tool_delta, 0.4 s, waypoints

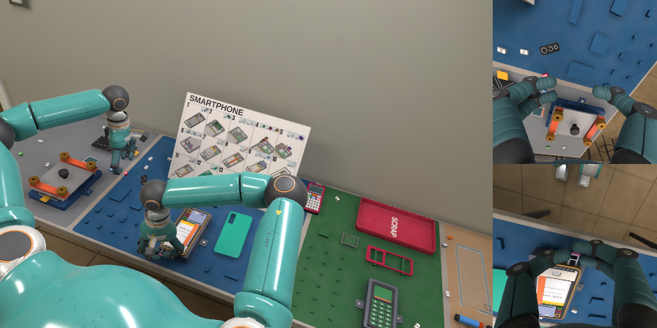R -153 853 588, 0 100 -1, -100 0 5, 6, tips 0 -14 130, 12 5 130, -12 13 131. L -310 773 856, -2 100 -4, -8 -4 -100, 47, tips 0 33 130, 12 -32 131, -12 -32 131. Base. Camera 881, 6 65 76, 100 -9 0

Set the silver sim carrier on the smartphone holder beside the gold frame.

R495498500500501500494t500504498i500499500m500495499 L500500500500500500501t500500500i500500501m500500500 B500500500
